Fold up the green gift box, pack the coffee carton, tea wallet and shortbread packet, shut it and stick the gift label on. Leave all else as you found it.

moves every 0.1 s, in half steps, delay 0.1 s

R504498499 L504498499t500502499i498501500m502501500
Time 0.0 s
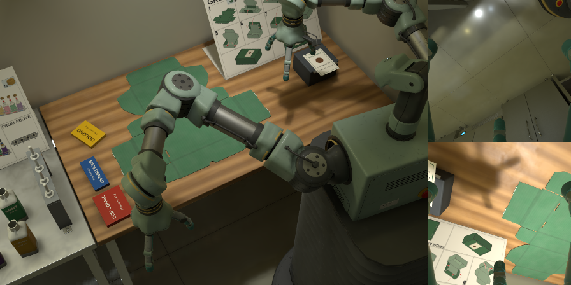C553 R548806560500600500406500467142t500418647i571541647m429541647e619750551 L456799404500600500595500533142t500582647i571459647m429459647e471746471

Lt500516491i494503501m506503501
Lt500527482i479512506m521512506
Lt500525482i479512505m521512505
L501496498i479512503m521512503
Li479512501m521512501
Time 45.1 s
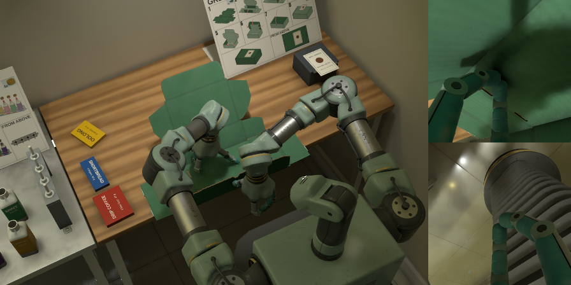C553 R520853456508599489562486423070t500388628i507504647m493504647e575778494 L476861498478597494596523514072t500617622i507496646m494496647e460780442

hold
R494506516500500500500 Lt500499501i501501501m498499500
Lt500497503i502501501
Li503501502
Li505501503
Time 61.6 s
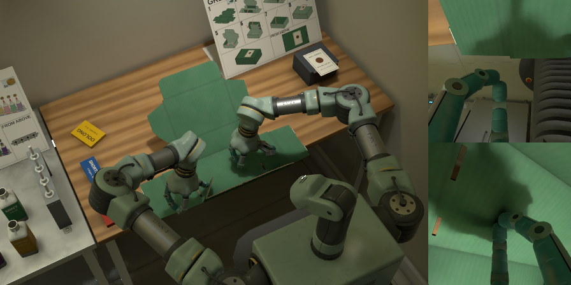C553 R508861501484599494411483459073t500383622i506504648m493504648e586790497 L461854457479596480569529566074t500617623i508496647m492496646e431770419

hold
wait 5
L502498500
hold
hold
L499502513500522500500
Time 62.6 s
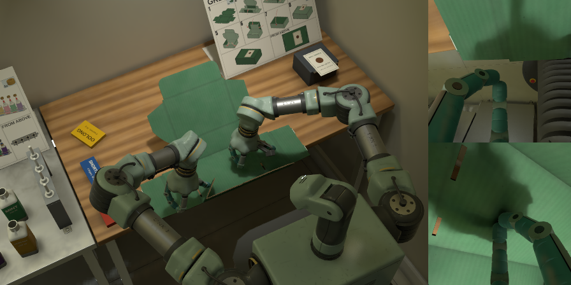C553 R508861501484599494411483459073t500383622i506504648m493504648e586790497 L461854457479596480570529565074t500617622i508496647m492496646e432770419

L498506525500544500500
L499510535500560500500
L503510536500560502500
L503508526500542502500
L498500509500518500500
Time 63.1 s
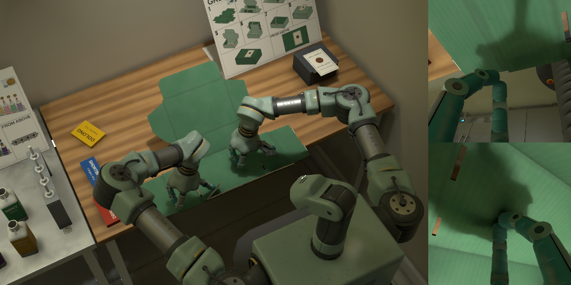C553 R508861501484599494411483459073t500383622i506504648m493504648e586790497 L461855462474596487586529543074t500617622i508496647m492496646e434769422

L479484483500480500500
L459468455500446500500
L456458427501426498500
L465456404503420495500
L493462392505424495500
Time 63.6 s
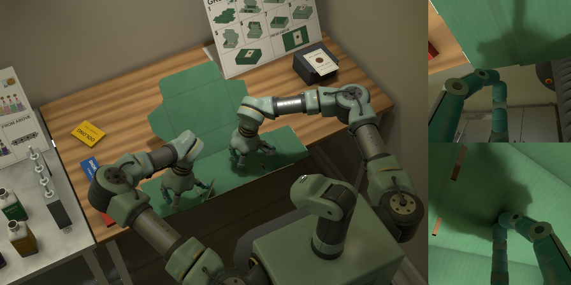C553 R508861501484599494411483459073t500383622i506504648m493504648e586790497 L456852458476596484578529556074t500617622i508496647m492496646e430767417

L522470391505430497500
L552478396505436497500
L570484402505440497500
L583490406505442497500
L590496415505444497500
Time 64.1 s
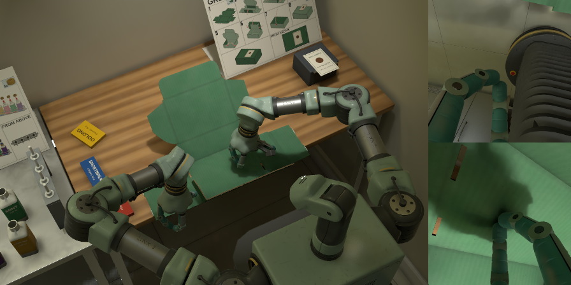C553 R508861501484599494410483459073t500383622i506504648m493504648e586790497 L463845433491597480537522590074t500617622i508496647m492496646e418770399

L597514442505446497500
L602530478505450497500
L590536514504458499500
L572532537504466499500
L541520554502474500500
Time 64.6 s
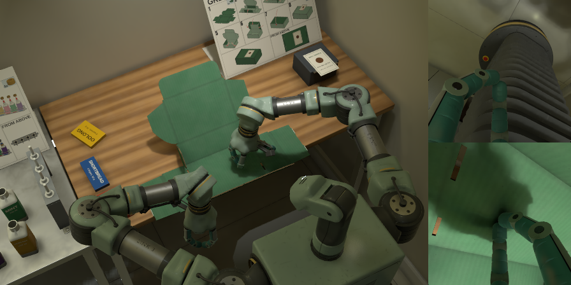C553 R508861501484599494410483459073t500383622i506504648m493504648e586790497 L481849425499598482505518598074t500617622i508496647m492496646e420778405

L517510560502480500500
L503502545
L496502517504494499500e502496501
L474516472510498499500
L446532433519500501500
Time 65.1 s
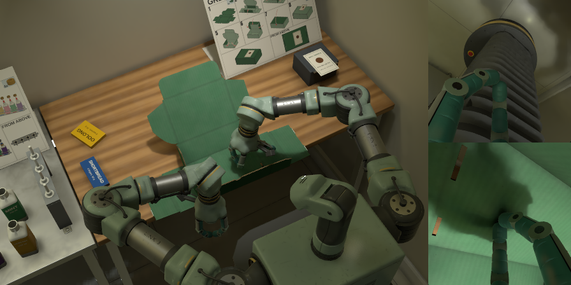C553 R508861501484599494410483459073t500383622i506504648m493504648e586790497 L486852434501599483492517598073t500617623i508496647m492496646e425781412

L410540422523500502500t500501499
L382538435523500502500
L365536450521500501500
L368534460519500501500t500499501
L406524473
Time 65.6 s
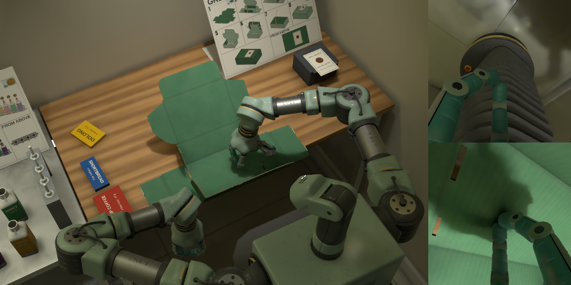C553 R508861501484599494410483459073t500383622i506504648m493504648e586790497 L467860422501600498491502600074t500618622i508496647m492496646e412784384

L451512486507500502500
hold
Lt500501499
L502498500
hold
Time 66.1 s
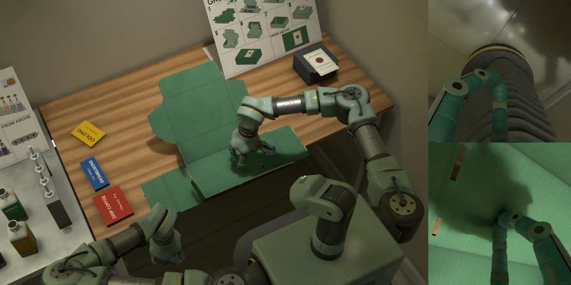C553 R508861501484599494410483459073t500383622i506504648m493504648e586790497 L455863419500600504491496600074t500617623i508496647m492496646e409785368

L502516500502500501500t500499500
L501550504509500502500t500499501
L500580506513500501500t500501499
L500596506517500502500e503554497
L495584514517500502500e505544503
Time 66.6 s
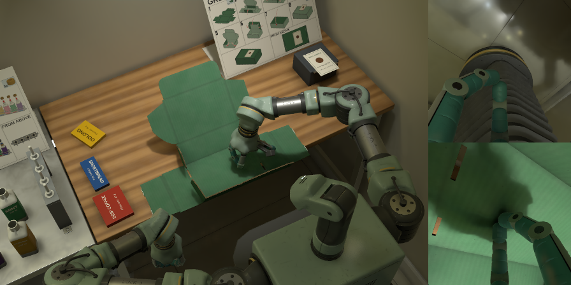C553 R508861501484599494410483459073t500383622i506504648m493504648e586790497 L455872420499600508491492599073t500617623i508496647m492496646e409792368

L490556527513500501500
L482528542508500500500
L479514549506500500500
L482490542506500500500
L488456526
